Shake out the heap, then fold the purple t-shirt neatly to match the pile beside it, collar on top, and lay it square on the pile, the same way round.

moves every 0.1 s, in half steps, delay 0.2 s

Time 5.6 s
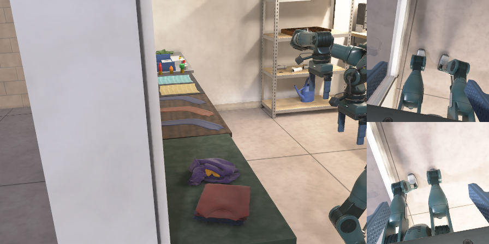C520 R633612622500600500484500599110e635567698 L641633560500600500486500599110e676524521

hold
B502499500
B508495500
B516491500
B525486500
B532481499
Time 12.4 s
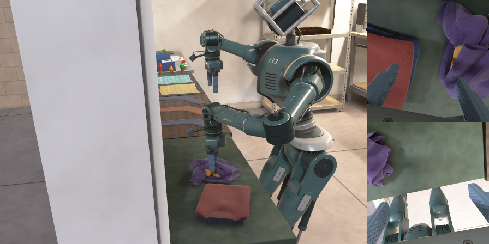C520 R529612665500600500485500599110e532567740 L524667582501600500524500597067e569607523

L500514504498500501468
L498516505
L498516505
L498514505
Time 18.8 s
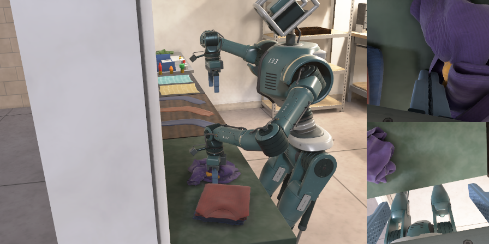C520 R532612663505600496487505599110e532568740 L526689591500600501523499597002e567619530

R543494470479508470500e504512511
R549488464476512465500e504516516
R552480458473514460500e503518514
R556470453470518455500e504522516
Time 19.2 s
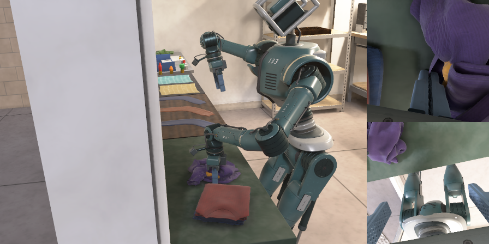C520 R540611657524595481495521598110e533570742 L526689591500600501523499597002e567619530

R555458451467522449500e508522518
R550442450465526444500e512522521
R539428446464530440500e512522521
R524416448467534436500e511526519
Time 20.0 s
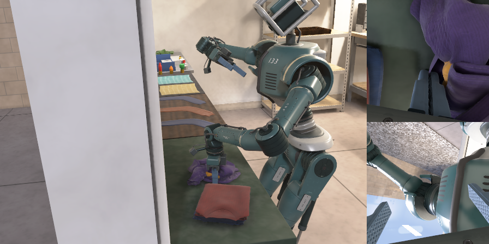C520 R554582636560531426564537567110e537580750 L526689591500600501523499597002e567619530

R407408481477552412500e519528522
R382426494481552408500e522526522
R364450506485554406500e524526523
R354476521490554403500e525524525
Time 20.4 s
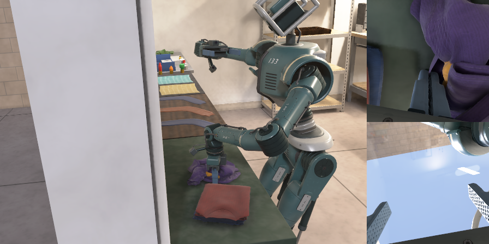C520 R532562632527482405595487529110e541585755 L526689591500600501523499597002e567619530

R349504533493552401500e525520525
R351530545496550402500e526518522
R358550558496548402500
R372562571496546402500e529514523
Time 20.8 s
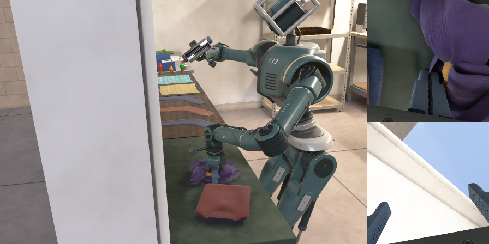C520 R504563639480476405573432502110e546588759 L526689591500600501523499597002e567619530

R393574580499544402500e527508519
R417582582499540402500e527506519 Le497498499
R446586580496534406500e525506516
R469588576497530408500e524502514
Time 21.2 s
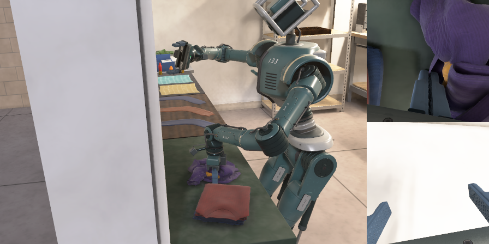C520 R482578655443503418509401490110e552591763 L526689591500600501523499597002e566619530

R495586569497526412500e524500514
R518578561498520417500e522500511
R536570553498516421500e523500512
R550560545500512425500e519500510
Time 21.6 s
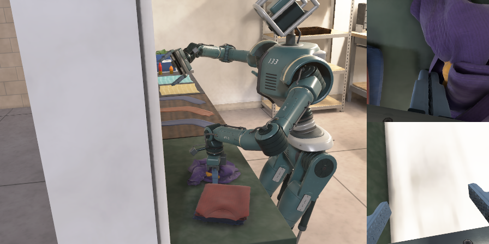C520 R479595670442540429446416497110e557591767 L526689591500600501523499597002e566618530

R558546539499508432500
R564536533499504436500
R564524529499500444500
R563514523498498451500
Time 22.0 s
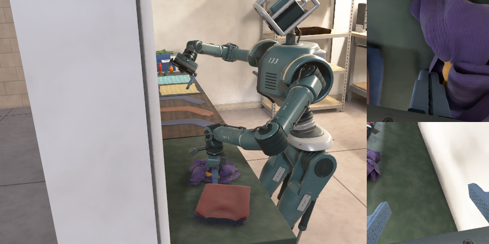C520 R493607679468565431409458503110e562590769 L526689591500600501523499597002e566618530

R559508520499498457500
R553504517500496463500
R545500516500496468500
R536496512499496473500
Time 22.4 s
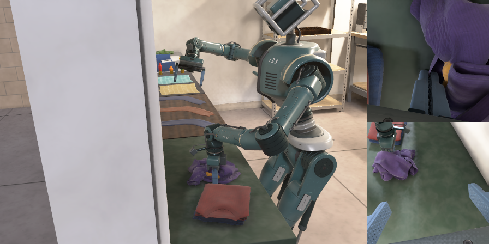C520 R505608683490571430401487501110e565590771 L526689591500600501523499597002e566618530

R528496510498498480500
R521498505499498487500
R513500502e502506499
hold
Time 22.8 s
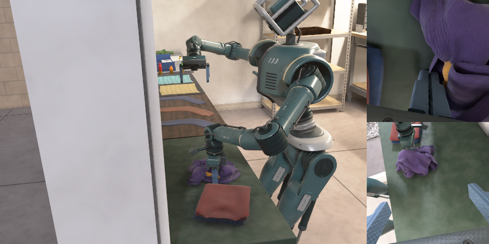C520 R510607685499571429400499500110e566589771 L526689591500600501523499597002e566618530

hold
hold
L499486503500502500500
L498466505500506500500
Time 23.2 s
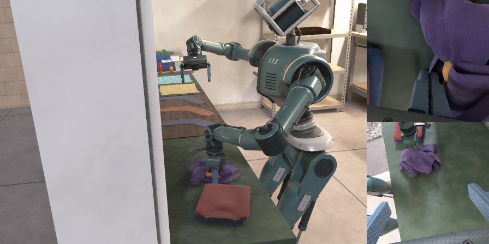C520 R511607685500571429400500500110e566590771 L526689591500600501523499597002e566618530

L496442509500510500500
L497426511498512501500
L496420514498512501500
L494420515500514500500
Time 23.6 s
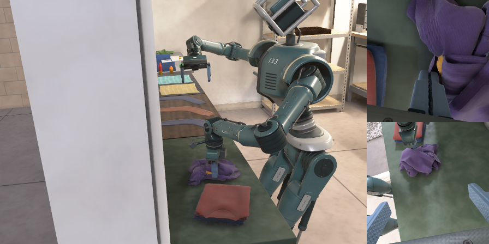C520 R511607685500571429400500500110e566590771 L525679593500600500529500596002e565614529

L494420517501516502500
L492420518502516504500
L491422521503518505500e481466503
L491424521507522508500e485462502
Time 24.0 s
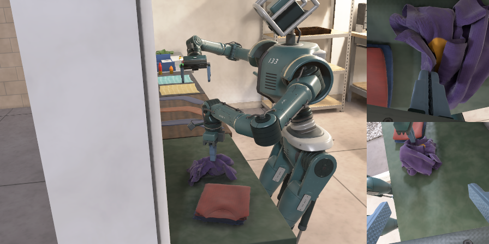C520 R511607685500571429400500500110e566590771 L524662596498600501539500592002e561608530

L489424522508522510500
R500498500 L489424522507522508500
L488420525507522508500
L488422525507522508500
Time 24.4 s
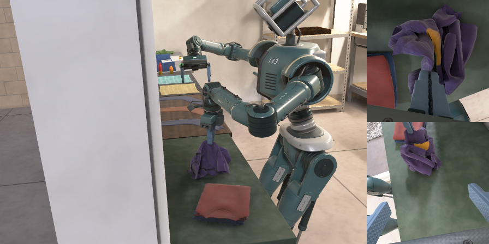C520 R511607685500571429400500500110e566590771 L522645601493600506553498585002e558601530

L488424523505520509500
L488424523505520509500
L488422525508522510500
L490422524508522510500
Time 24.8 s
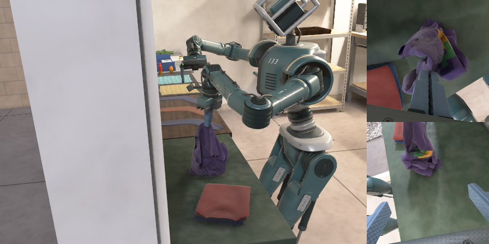C520 R511607685500571429400500500110e566590771 L519629606488599512565499576002e554594533

L491422521507522508500
L491424521507520508500
L491422521509520509500
L492422518511520508500e492466511
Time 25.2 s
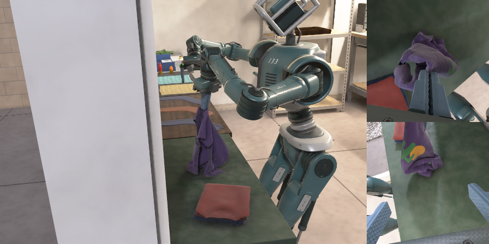C520 R511607685500571429400500500110e566590771 L517612611485597519576499564002e551588536

L494420517513518507500e494466510
L494418517514518508500e497470506
L494418515514518508500
L494418515514520508500
